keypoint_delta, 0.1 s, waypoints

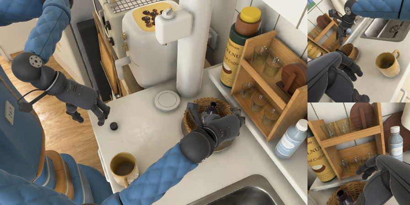R 166 647 446, -3 63 78, 100 0 4, 67, tips 17 5 124, 27 89 125, 6 89 125, -13 40 67. L -213 611 417, 0 100 0, -100 0 5, 42, tips 16 -17 123, 26 -76 124, 6 -76 124, -13 -40 66. Camera 1673, -4 79 61, 100 5 0

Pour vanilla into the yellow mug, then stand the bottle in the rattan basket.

R501461479503498501493498502t500500500i500500500m500500500r500500500 L500500500495500498504500499t500500500i500500500m500500500r500500500
